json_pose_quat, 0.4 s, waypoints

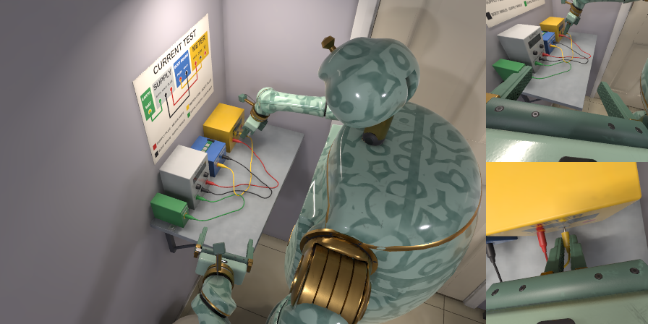R 465 -465 51, 45 -1 -90, 0 -100 0, 11. L 295 69 190, 27 -91 -32, -95 -21 -22, 110. Base. Camera 66 514 993, 26 -64 -72, -93 -38 0
{"right": {"position": [0.465, -0.465, 0.051], "rotation": [0.003, 0.973, -0.002, 0.229], "gripper": 0.011}, "left": {"position": [0.295, 0.069, 0.190], "rotation": [0.293, 0.591, -0.556, 0.506], "gripper": 0.110}, "base": [0.000, 0.000, 0.000]}

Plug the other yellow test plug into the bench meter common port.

{"right": {"position": [0.485, -0.464, 0.051], "rotation": [0.003, 0.973, -0.002, 0.230], "gripper": 0.000}, "left": {"position": [0.296, 0.069, 0.190]}, "base": [0.000, 0.000, -0.001]}
